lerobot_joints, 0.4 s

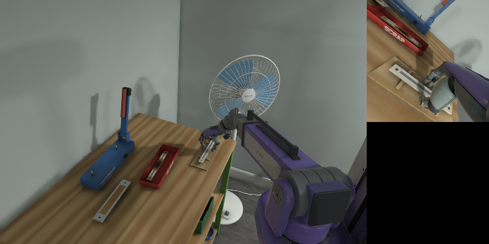R joints 77 78 54 36 -60 -69, 294 -536 32, 0 0 -100, 93 -36 0, 32, tips 15 24 122, 24 71 123, 6 71 123, -9 31 78, -18 32 71. Torso joints 646. Base. Camera 385 493 860, 3 -83 -56, -100 -6 4
{"j1.pos": 77.0, "j2.pos": 78.0, "j3.pos": 54.2, "j4.pos": 36.1, "j5.pos": -60.1, "j6.pos": -69.1, "grip.pos": 34, "thumb_x.pos": 15.0, "thumb_y.pos": 24.4, "thumb_z.pos": 121.9, "index_x.pos": 23.5, "index_y.pos": 70.9, "index_z.pos": 122.8, "middle_x.pos": 6.4, "middle_y.pos": 70.9, "middle_z.pos": 122.6, "ring_x.pos": -8.5, "ring_y.pos": 31.2, "ring_z.pos": 78.4, "little_x.pos": -18.4, "little_y.pos": 31.9, "little_z.pos": 70.6, "t1.pos": 645.6, "forward.pos": 0.0, "left.pos": 0.0, "turn_left.pos": 0.0}

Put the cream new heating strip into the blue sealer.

{"j1.pos": 77.0, "j2.pos": 77.6, "j3.pos": 55.3, "j4.pos": 36.2, "j5.pos": -59.7, "j6.pos": -69.4, "grip.pos": 29, "thumb_x.pos": 15.0, "thumb_y.pos": 28.4, "thumb_z.pos": 121.9, "index_x.pos": 23.5, "index_y.pos": 67.9, "index_z.pos": 122.8, "middle_x.pos": 6.4, "middle_y.pos": 67.9, "middle_z.pos": 122.6, "ring_x.pos": -9.4, "ring_y.pos": 31.1, "ring_z.pos": 77.8, "little_x.pos": -18.1, "little_y.pos": 32.1, "little_z.pos": 71.0, "t1.pos": 645.6, "forward.pos": -0.1, "left.pos": 0.1, "turn_left.pos": 0.0}
